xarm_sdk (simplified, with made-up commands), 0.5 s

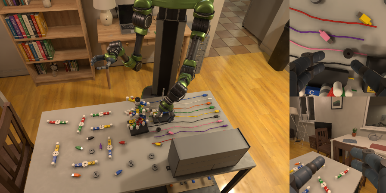R 570 -437 1098, 81 -58 -2, -57 -81 14, 44, tips 0 -31 145, 12 30 146, -12 30 146. L 747 38 865, 14 3 -99, 44 -90 3, 44, tips 0 31 145, 12 -30 147, -12 -30 147. Base. Camera 1501 7 1837, -69 -9 -72, -15 99 2
right.set_servo_cartesian([569.7, -437.1, 1098.0, 100.0, -82.0, 44.5])
right.set_gripper_position(298)
right.move_thumb(0.0, -31.2, 145.1)
right.move_index(11.5, 30.0, 146.2)
right.move_middle(-11.5, 30.3, 146.2)
left.set_servo_cartesian([747.0, 38.3, 865.5, 178.3, -8.0, 26.1])
left.set_gripper_position(297)
left.move_thumb(0.0, 31.0, 145.5)
left.move_index(11.5, -30.1, 146.6)
left.move_middle(-11.5, -30.1, 147.0)
base.move(0.0, 0.0, 0.0)

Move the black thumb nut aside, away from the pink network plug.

right.set_servo_cartesian([569.8, -437.4, 1097.9, 99.7, -81.9, 44.8])
right.set_gripper_position(297)
right.move_thumb(0.0, -31.9, 145.6)
right.move_index(11.5, 30.2, 146.2)
right.move_middle(-11.5, 30.4, 146.1)
left.set_servo_cartesian([762.1, 5.6, 832.2, 180.1, 0.0, 34.1])
left.set_gripper_position(299)
left.move_thumb(0.0, 31.2, 145.5)
left.move_index(11.5, -30.3, 146.6)
left.move_middle(-11.5, -30.3, 147.0)
